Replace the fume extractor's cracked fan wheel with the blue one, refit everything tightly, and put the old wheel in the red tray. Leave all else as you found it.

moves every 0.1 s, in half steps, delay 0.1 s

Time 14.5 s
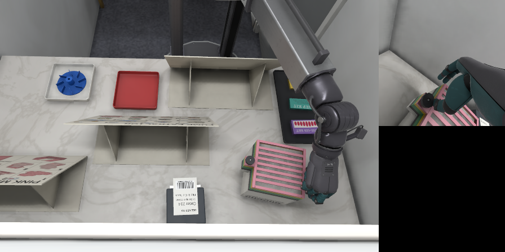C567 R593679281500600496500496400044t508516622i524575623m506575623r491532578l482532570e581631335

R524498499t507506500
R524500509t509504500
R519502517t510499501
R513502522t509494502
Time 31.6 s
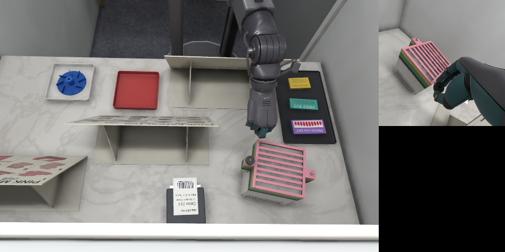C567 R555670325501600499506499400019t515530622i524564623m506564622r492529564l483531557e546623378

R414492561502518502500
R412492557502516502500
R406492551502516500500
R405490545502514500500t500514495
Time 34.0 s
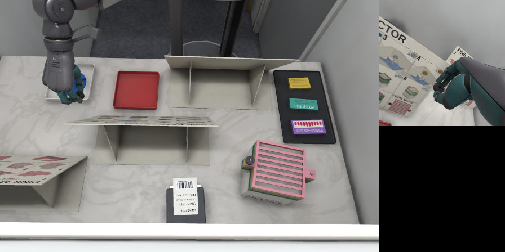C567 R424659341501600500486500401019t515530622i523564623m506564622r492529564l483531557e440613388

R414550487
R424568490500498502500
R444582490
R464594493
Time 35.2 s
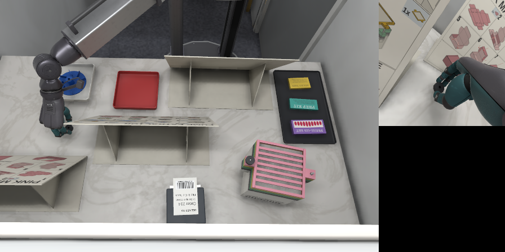C567 R399714338500600500487500401019t514530622i523564623m506564622r492529564l483531557e417659384

R502532500
R502520498
hold
hold
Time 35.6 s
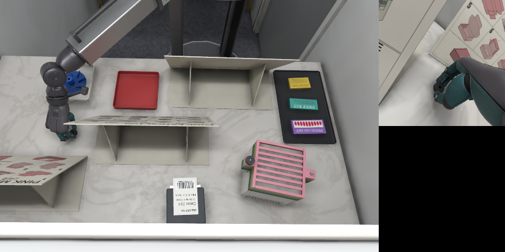C567 R399722338500600499487499401019t514530622i523564623m506564622r492529564l483531557e417667384

R502500500
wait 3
R502500498
R504500498
hold
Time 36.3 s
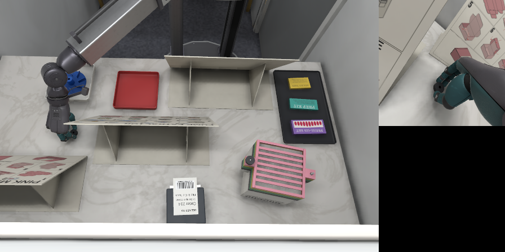C567 R399722338500600499487499401019t514530622i523564623m506564622r492529564l483531557e417667384

hold
hold
R500502498
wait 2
R502504500t501511497i500494499m500495499
Rt500504499i500498500m500498500r500500499
Rt500499500i500501500m500501500r500500499l499500500
Rr499500500l499500500
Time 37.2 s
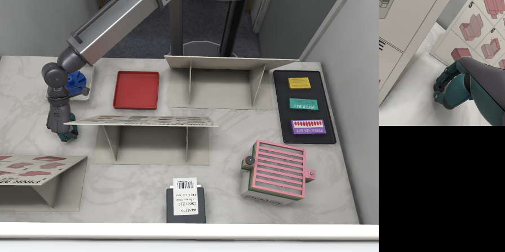C567 R400722338500600499487499401019t514530622i524564623m506564623r492529564l483531557e417667384

R500502498t500499500i499501500r499500500l501500500
Rt500499500m500501500r500500501l501500500
Rt500496500i500503500m500503500r501500500
R502494498t500492500i500507500m500508500r500500503l500500502
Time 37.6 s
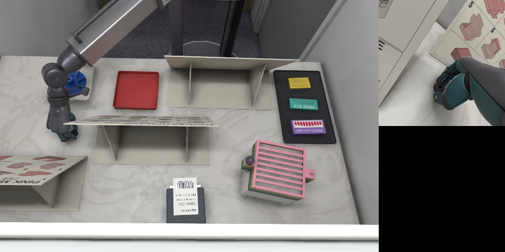C567 R400722338500600499487499401022t514529622i523567623m506566622r492529565l483531556e417667384

R502466498t501488500i500511499m500510500r499501505l500500508
R502436500t501493500i500507500m500507500r499501506l500501510
R504412500i500503500l500500506
R508398500502502500500t500501500i500499500r500501503l500500506
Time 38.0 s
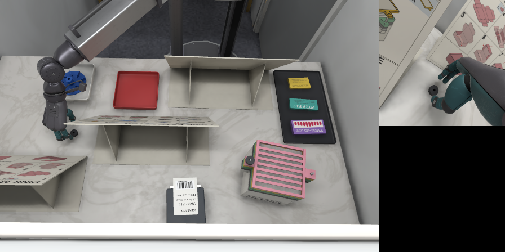C567 R400715338500600499487499401041t515519622i523576623m506575623r492530570l483531562e417661384

R514394502502506500500r500501503l500501506
R520396503500508500500r500501503
R530398503500510500500r500501503l500501502
R540400505500512500500r500500502l500501502
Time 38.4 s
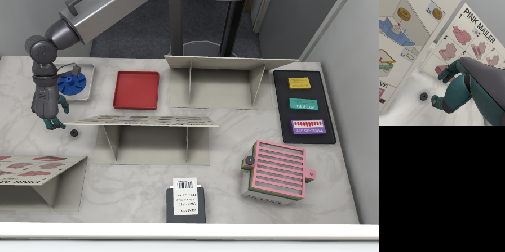C567 R403690339500600500483500402040t515520622i523575623m506575623r492531576l482532569e421641385

R550408510500516500500l500501502
R558414512500520500500r500500501
R570422512500524500500
R578432514500528498500
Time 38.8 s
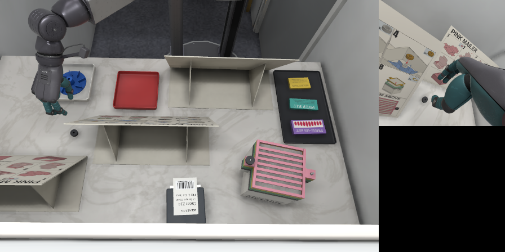C567 R414670341500600499470499405040t515520622i523575623m506575623r492531578l482532570e434624388

R586444517502530498500
R594452517502532500500
R598460513500530500500
R602466507500528500500
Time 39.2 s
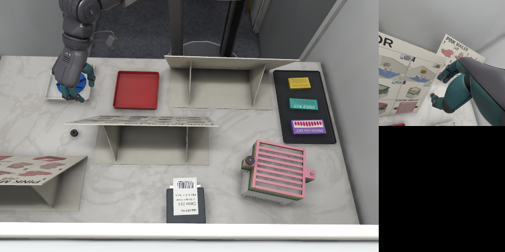C567 R433658345500600499449499414040t515520622i523575623m506575623r492532578l482532570e456613391

R602470499502524500500
R604474491502518500500
R605476483500512500500
R603480479500510498500
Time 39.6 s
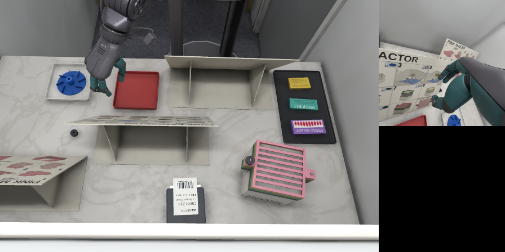C567 R456652345499600499435499424040t515520622i523575623m506575623r492532578l482532570e479608391

R601484471
R599488465
R597492459502494500500
R595496455502492500500
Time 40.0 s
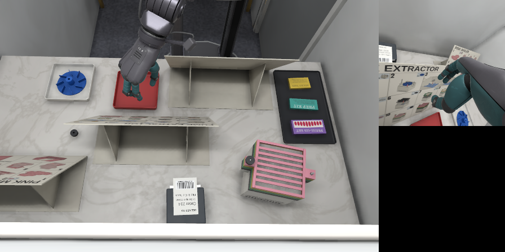C567 R478648339500600499433499426040t515520622i523575623m506575623r492532578l482532570e499605387

R596498451500490498500
R594498449500488498500
R592500449500486498500
R592500447500486498500
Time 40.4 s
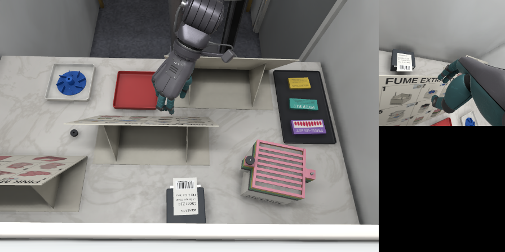C567 R499647329500600500439500421040t515520622i523575623m506575623r492532578l482532570e514603378

R592500447500486500500
R592500449498488500500
R592504449498488498500
R592508449500486498500
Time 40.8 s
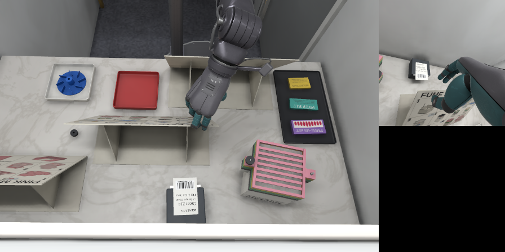C567 R519648318499600500447499415040t515520622i523575623m506575623r492532578l482532570e529603369

R590516449500486498500
R590526451500488498500
R584542453498488500500
R573556456498490500500
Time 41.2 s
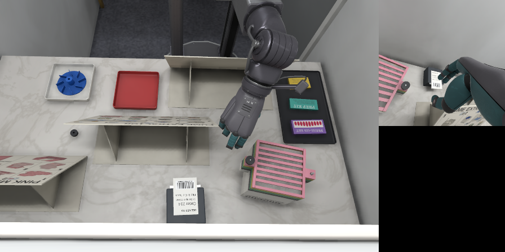C567 R539652307500600500455500411040t515520622i523575623m506575623r492532578l482532570e544606359

R557574468500492498500
R539582477500494498500
R520580489
R504564496
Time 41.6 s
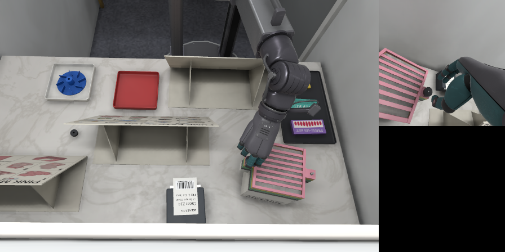C567 R551668301500600500460500408040t515520622i523575623m506575623r492532578l482532570e554618352

R498536500
R498512500
hold
hold
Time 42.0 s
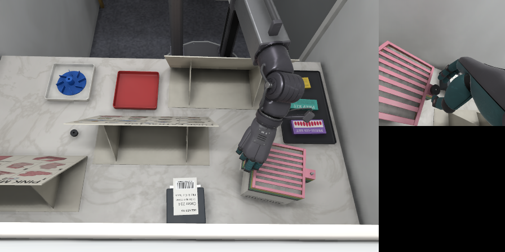C567 R551675301500600500460500408040t515520622i523575623m506575623r492532578l482532570e555626352

hold
hold
R496500498
R494500498
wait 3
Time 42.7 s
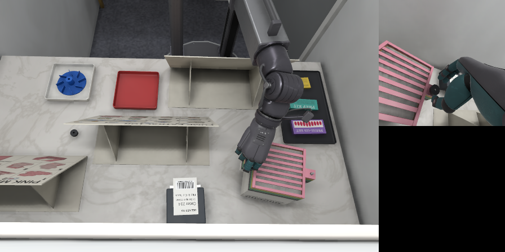C567 R551675300500600500460500408040t515520622i523575623m506575623r492532578l482532570e554626352

R498516496496498502500
R494530492492498504500
R480522489
R468506489
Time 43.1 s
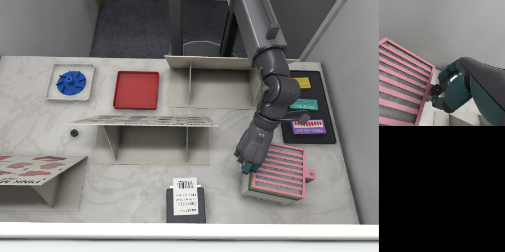C567 R550679299499600496461496408040t515520622i523575623m506575623r492532578l482532570e554630353

R469500483
R479500477
R489500472
R499500470t502505499
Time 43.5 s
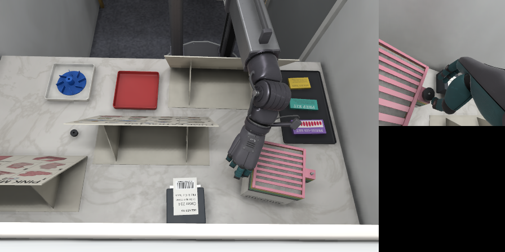C567 R544679296499600496461496408043t513517622i523575623m506575623r492532578l482532570e550630350

R509500474t504505500
R519500479t506506500
R524500487t508505500
R528502497
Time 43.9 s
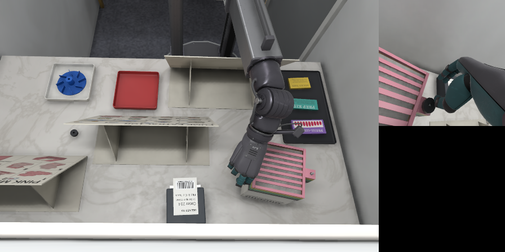C567 R546679291498600496461496408035t511524621i523575623m506575623r492532578l482532570e550630345

R526502509t507497501
R520500515t504494501
R509500520t501492501
R501500524t499492501
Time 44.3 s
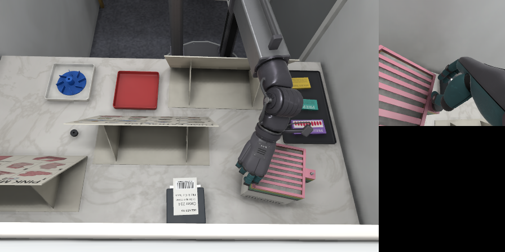C567 R551679292498600496461496408035t520525621i523575623m506575623r492532578l482532570e555630346

R491500524t497493501
R481500519t495493501
R474500511t492494501
R472500503t491498500
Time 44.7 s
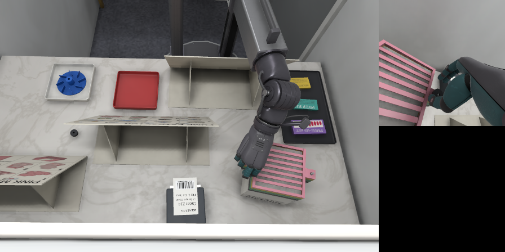C567 R550679297499600496461496408044t522516622i523575623m506575623r492532578l482532570e554630350

R472500493t491502500
R477500483t493506499
R485500476t496508499
R495500474t499509499
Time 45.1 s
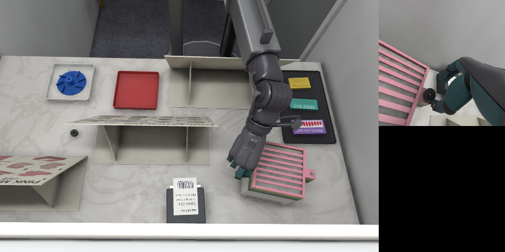C567 R545679295499600496461496408046t511514622i523575623m506575623r492532578l482532570e550630350

R507500476t502507500
R515500478t505507500
R522500487t507504500
R526500497t508500500
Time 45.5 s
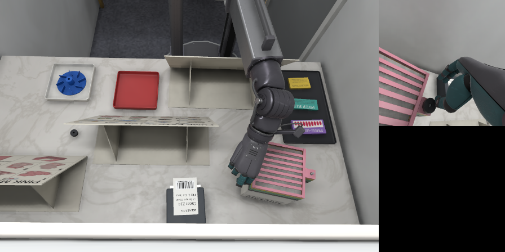C567 R546679291498600497461496408036t508524621i523575623m506575623r492532578l482532570e551630345

R524500507t509497501
R520502515t507493502
R511502522t503492502
R503500526t500489502
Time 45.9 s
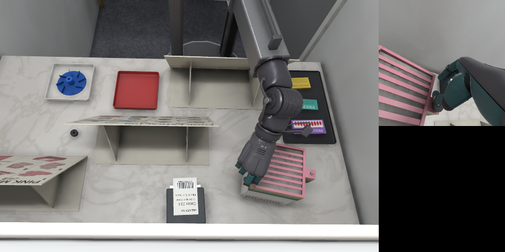C567 R551679292499600496461496408032t519528621i523575623m506575623r492532578l482532570e555630345

R491500524t498491501
R481500519t495491501
R474500513t493494500
R470500503t492497500
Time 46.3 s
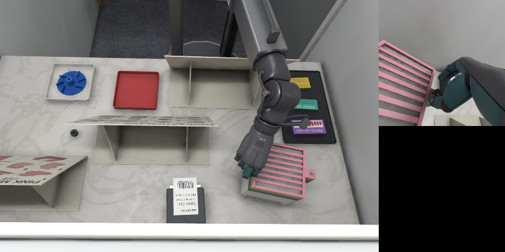C567 R550679297499600496461496408044t521516623i523575623m506575623r492532578l482532570e554630350

R472500491t492501499
R479500483t493505499
R487500478t495507499
R495500474t499508499
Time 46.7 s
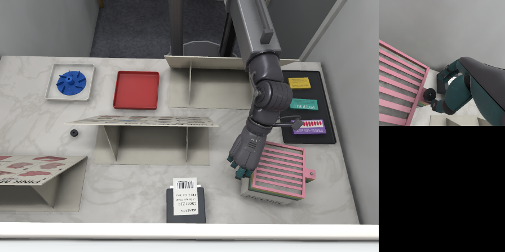C567 R545679296499600496461496408047t511513622i523575623m506575623r492532578l482532570e550630350

R505500474t502509499
R513500478t505510499
R520498485t508509499
R526500495t510505500
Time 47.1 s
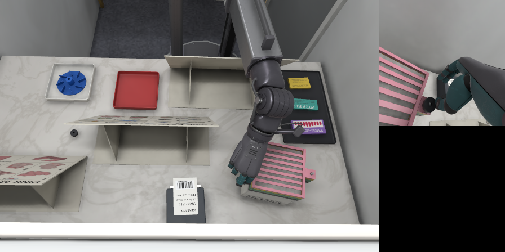C567 R546679291498600497461496408037t507522621i523575623m506575623r492532578l482532570e551630345

R526502505t510500501
R522500515t508496502
R511500520t505492502
R501500526t502489503
